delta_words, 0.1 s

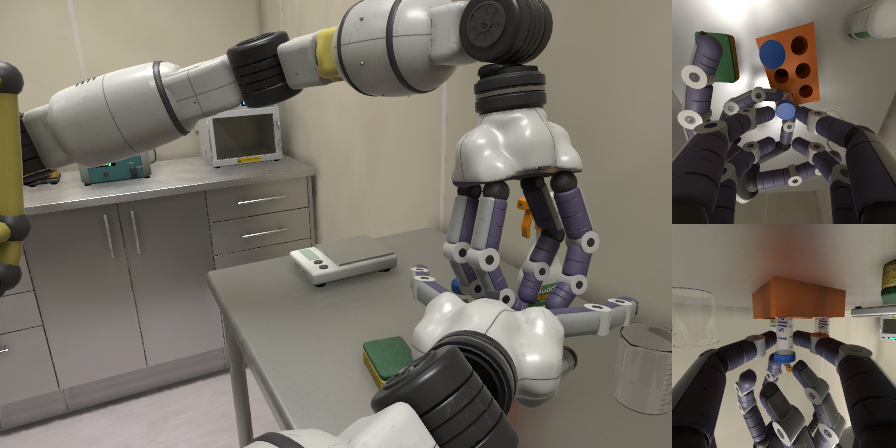R 224 334 611, 46 20 87, -88 0 47, 20, tips 30 -21 233, 29 24 233, -29 132 227, -29 -132 227. L 229 303 588, 6 98 -20, 96 0 30, 33, tips 30 30 235, 29 -28 234, -29 -27 234, -29 27 235. Camera 448, -1 31 95, 100 4 0

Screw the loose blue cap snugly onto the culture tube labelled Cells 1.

R right 0 close 15t500521491i500469487m500500500r500500500 L right 9 up 1 away 4 ccw 22 close 2t500498500i500500500m500500500r500500500
